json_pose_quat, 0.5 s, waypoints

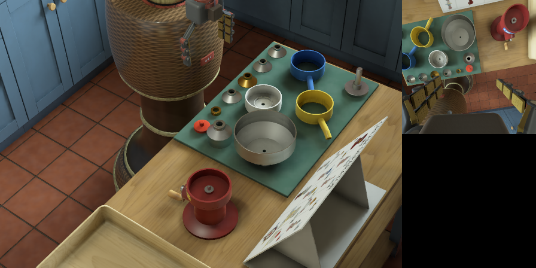R 416 -213 320, 0 0 -100, 0 -100 0, 132. Camera 1427 -1200 1444, -51 48 -71, 71 70 -4
{"arm": {"position": [0.416, -0.213, 0.320], "rotation": [0.000, -1.000, 0.000, 0.001], "gripper": 0.132}}

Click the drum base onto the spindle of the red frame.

{"arm": {"position": [0.425, -0.193, 0.330], "gripper": 0.092}}
